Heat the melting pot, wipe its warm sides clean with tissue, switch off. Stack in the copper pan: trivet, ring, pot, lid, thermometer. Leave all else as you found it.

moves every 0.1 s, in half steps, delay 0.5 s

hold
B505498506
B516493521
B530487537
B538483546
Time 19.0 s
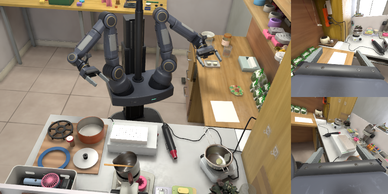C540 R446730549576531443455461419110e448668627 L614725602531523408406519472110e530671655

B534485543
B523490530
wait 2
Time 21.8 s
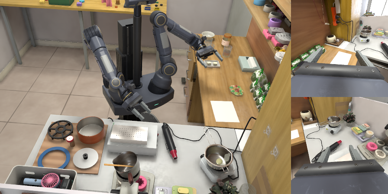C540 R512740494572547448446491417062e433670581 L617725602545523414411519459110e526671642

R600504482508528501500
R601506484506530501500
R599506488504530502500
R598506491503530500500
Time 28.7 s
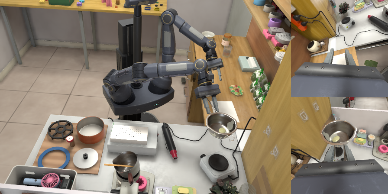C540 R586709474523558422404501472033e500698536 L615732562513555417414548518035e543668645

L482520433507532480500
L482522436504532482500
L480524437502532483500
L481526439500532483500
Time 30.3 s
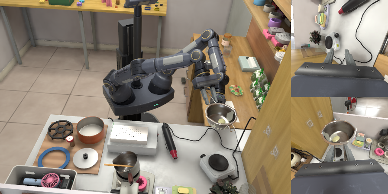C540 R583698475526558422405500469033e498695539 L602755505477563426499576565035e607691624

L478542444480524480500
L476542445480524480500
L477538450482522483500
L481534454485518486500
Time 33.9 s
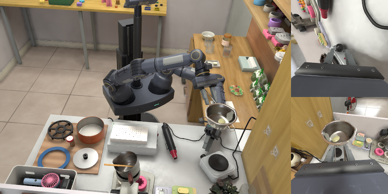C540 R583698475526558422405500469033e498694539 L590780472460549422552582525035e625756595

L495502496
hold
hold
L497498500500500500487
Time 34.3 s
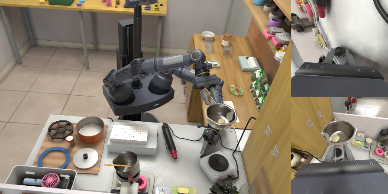C540 R583698475526558422405500469033e498694539 L587784466460549422552582525035e622758590

hold
hold
hold
hold
hold
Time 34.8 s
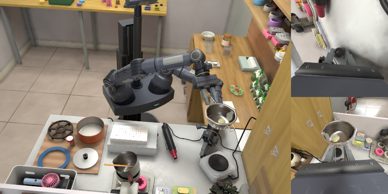C540 R583698475526558422405500469033e498694539 L586785465460549422552582525035e621758588

L500498503499500498493
L500498503499500498504
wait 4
L500498503502502496500e498502497
L500498503504502492500e497492492
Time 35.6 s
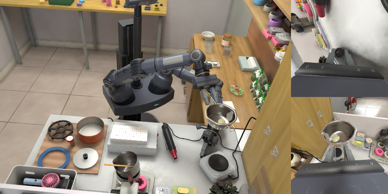C540 R583698475526558422405500469033e498694539 L586785465460548422552582524028e621758588

L498498501506500485500
L498500501509500478500
L498500501511500474500
L498500501514500472500
L498500501514500469500e482454479
L500500503514500469500
L500500503513502470500
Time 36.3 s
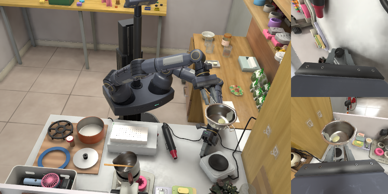C540 R583698475526558422405500469033e498695539 L586785465463553424557578526028e621755587

L500500503514502469500
L500500503514500469500
L500500503514500469500
L500502503516500471500
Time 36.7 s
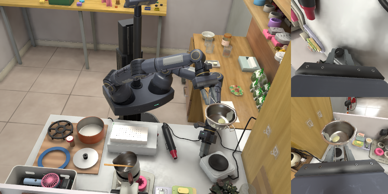C540 R583698475526558422405500469033e498695539 L586785465476567430572561534028e618743582

L501502502516500471500
L501502502516500471500e463484471
L501502502514500469500
L501502502514500469500
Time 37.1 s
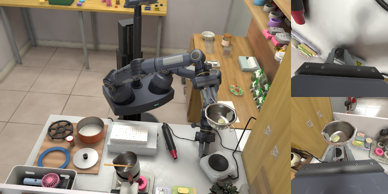C540 R583698475526558422405500469033e498694539 L586785465493578438583539539028e612733577

L501502502514500469500
L501502502516500471500
L501500502516500471500e459506469
L501500502514500469500
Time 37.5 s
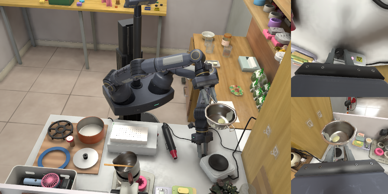C540 R583698475526558422405500469033e498694539 L586785465511584447590515542028e604727571

L501500502514500469500
L501500502514500469500
L501500502514500469500
L501500502514500469500
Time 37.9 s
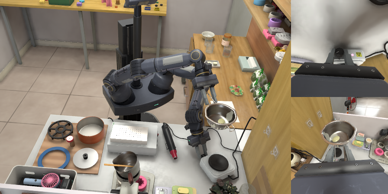C540 R583698475526558422405500469033e498694539 L586785465531584456590489542028e594724564

L501500502513500470500
L501500502514500472500
L501500502514500472500
L501500502512500473500
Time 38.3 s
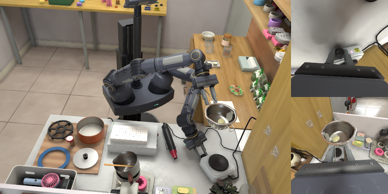C540 R583698475526558422405500469033e498694539 L587785465550579465584464540028e584725558

L500500500510500477500
L500500500508500484500
L500500500504502489500
hold
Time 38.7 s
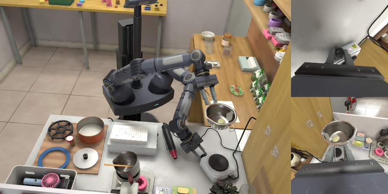C540 R583698475526558422405500469033e498694539 L587785466567569473574442534028e574727553

hold
L500500500500500500510
L500500500500500500507
hold
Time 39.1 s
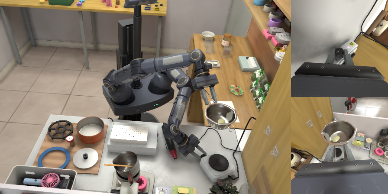C540 R583698475526558422405500469033e498694539 L587785466578559479562427529028e566731550

hold
hold
hold
L495496504
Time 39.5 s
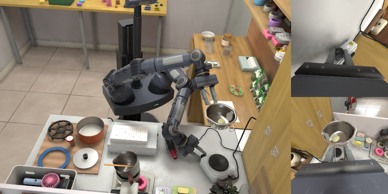C540 R583698475526558422405500469033e498694539 L587785466580556479560425528028e565731549

L491488504
L485478506
L479462508498500501500e498484504
L476448515498498501500e500476507
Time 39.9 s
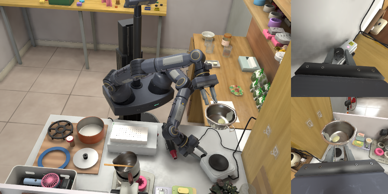C540 R583698475526558422405500469033e498694539 L587785465580556479560425528035e565731549

L483444528496494505500
L497448540493490508500
L518462557490482510500
L535476569487478512500
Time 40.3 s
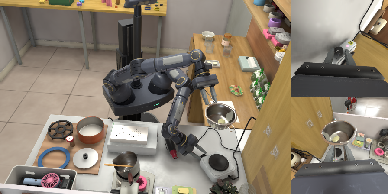C540 R583698475526558422405500469033e498694539 L586783466580557479560425528035e565729550

L543488577486474515500
L548494584485472516500e571470547
L551496587484472515500e574472555
L551498587484472515500
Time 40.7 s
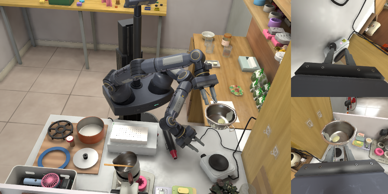C540 R583698475526558422405500469033e498694539 L582771471579559480562428533035e568721553

L550498590484470515500
L547498589482472516500
R501502502 L546498588482472516500e554472575
R503510500 L546500588484472515500e548476577
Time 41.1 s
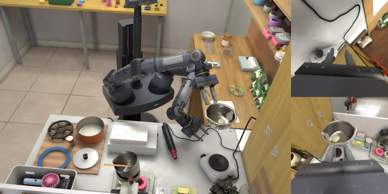C540 R583698475526558422405501469033e498695539 L591768487575565488561440551035e581712563

R508526501498504501500 L544500585484472515500e539474578
R513544498497506500500 L543498587484472515500e531470584
R520566497499506498500 L541498584484472515500e524470585
R518584491500508500500 L541500584484472515500e515472586
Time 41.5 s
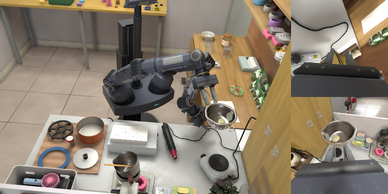C540 R583698475526558422405500469033e498694539 L602768507569572494554454570035e595704578

R517592490500512500500 L540500583484470512500e505472586
R517596490500512500500 L538500584484470512500e495472584
R519598488500510500500 L537500582484472512500e488468584
R520596490500506500500 L536502581484472512500e481468577
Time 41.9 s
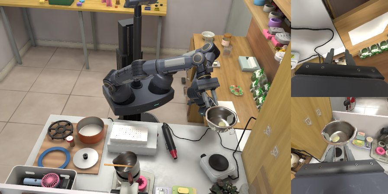C540 R585704474524557421404500471033e499696538 L612768525561579497542470586035e604697596

R523592490500504500500 L530502570484474509500e475472566
R524586495 L523500558488478507500
R520576497499500498500 L517500542492484506500
R513568500 L510498527495490504500
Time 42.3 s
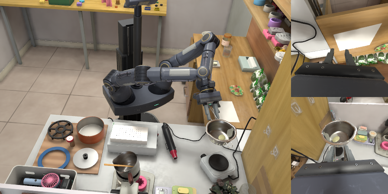C540 R590724472518557420402500478033e504703535 L622769543553585500524485596035e605691615

R506556501 L502498513
R501546502
R498534501 L498498501500500500500
R497522502
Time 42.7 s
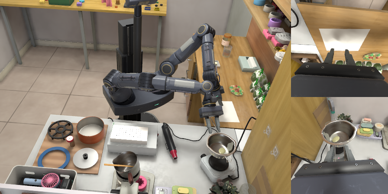C540 R596747470515558420402500482033e511714533 L629769560546589499505498600035e599683632

R496512501
R497506500
hold
hold
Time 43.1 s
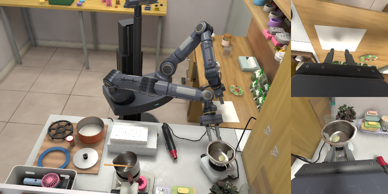C540 R598759470515558420402500482033e512718531 L630770562545589499502500600035e597683633

R497498502
hold
hold
Le516512505
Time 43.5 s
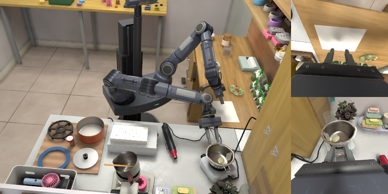C540 R598762470515557419402500482033e512719531 L630769562545589499502500600035e597683633

Le531524512
L498500501e538532514
Le540534513
Le541538511
Le543544510
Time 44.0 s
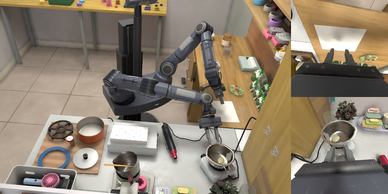C540 R597762470515557419402500482033e512719531 L630769562545589499502500600035e599683633

Le540544510
L498498501
hold
hold
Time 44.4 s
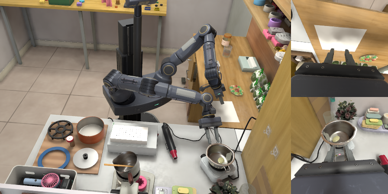C540 R597762470515557419402500482033e512719531 L630770562545589499502500600035e605689636

L504508502500500500535
L511522502
L521542502e525530494
L528558501499498498500e533540490
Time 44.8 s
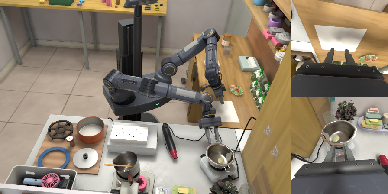C540 R598762470515557419402500482033e512719531 L630770562545589499502500600035e612696638

L531562502e530542490
L527554500
L520540500500500500500
L513526500
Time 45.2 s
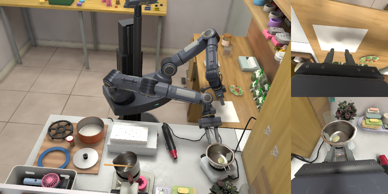C540 R597762470515557419402500482033e512719531 L633775562545589499502500600035e614699637

L506512501
L503504500
hold
hold
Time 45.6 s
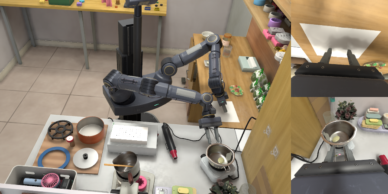C540 R598762470515557419402500482033e512719531 L639786562545589500501500600058e619705636

L498502501
hold
L498502501500500500490
L498502501500500500490
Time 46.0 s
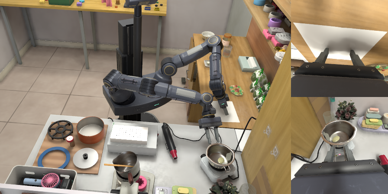C540 R597762470515557419402500482033e512719531 L641789562545589500501500600070e620708635

L498502501500500500490
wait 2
L497502502500500500490
L497502502500500500490
L498502501500500500490
L498502501500500500490
L498502501500500500490
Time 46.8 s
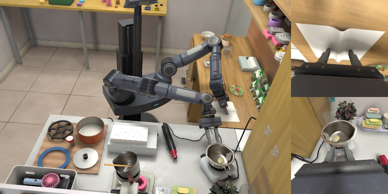C540 R597762470515557419402500482033e512719531 L641789562546589499501500600060e620708635

L497502502501500502490
L497502502501500502490
L497502502500500500490
L497502502500500500490
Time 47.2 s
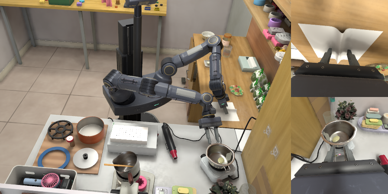C540 R597762470515557419402500482033e512719531 L641789562546589499501500600044e620708635

L497502502500500500490
L498502501500500500490
L498502501500500500493
L498502501501500502495
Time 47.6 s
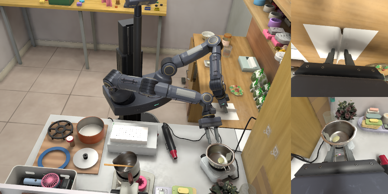C540 R597762470515557419402500482033e512719531 L641789562546589500501500600024e620708635

hold
hold
hold
hold
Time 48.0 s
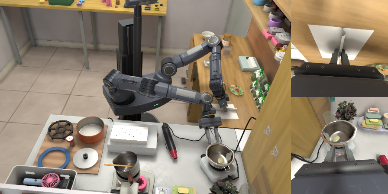C540 R597762470515557419402500482033e512719531 L641789562546589499501500600004e620708635

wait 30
L497488502
L497474502
L497450500e487480510
L496430501498498501500e481472514
L492424503500496503500e478468514
L488426507502494509500e477470510
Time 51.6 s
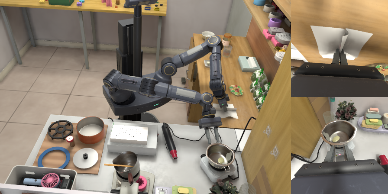C540 R597762470515557419402500482033e512719531 L641789562545589500501500600002e620708635

L479442508502492516500e484480505
L471460512503488520500e491490502
L465476514504484525500e499500498
L459484516504482529500e503504498
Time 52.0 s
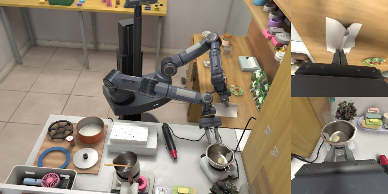C540 R597762470515557419402500482033e512719531 L641777562545589500500500600002e617703637

L456490515504482532500e506508498
L456490515504480532500e509508498
L458488514504480532500e509510498
L460488513504482529500e507510500
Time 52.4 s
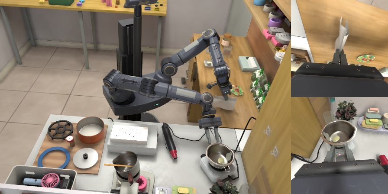C540 R597762470515557419402500482033e512719531 L635766565530595505491497600002e613698639

L460488513504482529500e508512501
L460486513504480532500
L460486513504480532500
L461486512506482531500
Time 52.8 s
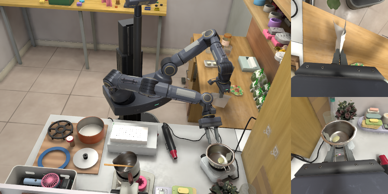C540 R598762470515557419402500482033e512719531 L627764567509599510480492598002e614699639

L461486512506482531500
L462484509504480532500
L463482508506482531500e512518509
L463482508506482531500e513520508
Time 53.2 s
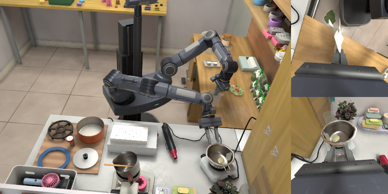C540 R598762470515557419402500482033e512719531 L619761570483598513469483593002e615701640

L466482508506482531500
L466482508506482531500
L466480505506484531500
L468478504506484531500
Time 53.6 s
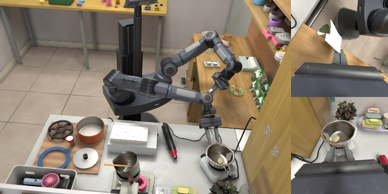C540 R597762470515557419402500482033e512719531 L611758572459590512461471587002e616702641

L471478504507484532500
L471476504505482534500e511522514
L472476503507482532500e509522516
L474474502507484532500
